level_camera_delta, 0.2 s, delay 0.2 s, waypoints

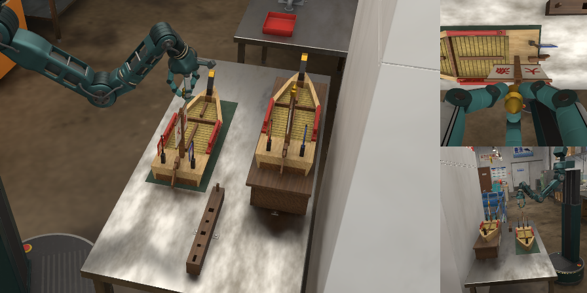R -89 963 1429, 3 100 0, -69 2 -72, 16, tips 0 -16 152, 14 8 153, -14 8 152. Base. Camera 1294, 2 64 77, 100 -2 0

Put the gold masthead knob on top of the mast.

R503502501500500500486t500510496i486491492m513493493 B477500500
